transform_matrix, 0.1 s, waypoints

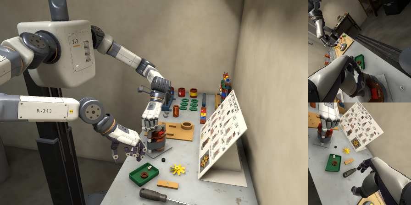R 440 -305 195, -2 -2 -100, 87 50 -3, 54, tips 15 12 124, 24 82 126, 6 81 126, -10 40 66, -21 39 59. L 440 -19 135, 7 -2 -100, 24 97 0, 0, tips 18 -36 106, 19 -56 108, 7 -45 63, -10 -42 57, -22 -42 51. Base. Camera 668 -846 644, -22 89 -39, 97 24 -1
right matrix: -0.499 0.867 -0.020 0.440 0.867 0.498 -0.024 -0.305 -0.011 -0.030 -1.000 0.195; gripper: 0.054; thumb: 0.015 0.012 0.124; index: 0.024 0.082 0.126; middle: 0.006 0.081 0.126; ring: -0.010 0.040 0.066; little: -0.021 0.039 0.059
left matrix: -0.969 0.238 0.066 0.440 0.238 0.971 -0.016 -0.019 -0.068 0.000 -0.998 0.135; gripper: 0.000; thumb: 0.018 -0.036 0.106; index: 0.019 -0.056 0.108; middle: 0.007 -0.045 0.063; ring: -0.010 -0.042 0.057; little: -0.022 -0.042 0.051
base: 0.000 0.000 0.000

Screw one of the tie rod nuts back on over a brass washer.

right matrix: -0.499 0.867 -0.020 0.440 0.867 0.498 -0.024 -0.305 -0.011 -0.030 -0.999 0.195; gripper: 0.055; thumb: 0.015 0.013 0.124; middle: 0.006 0.083 0.126
left matrix: -0.969 0.239 0.066 0.440 0.238 0.971 -0.016 -0.018 -0.068 0.000 -0.998 0.133; thumb: 0.018 -0.038 0.105; index: 0.019 -0.053 0.108; middle: 0.007 -0.045 0.062; little: -0.022 -0.041 0.051
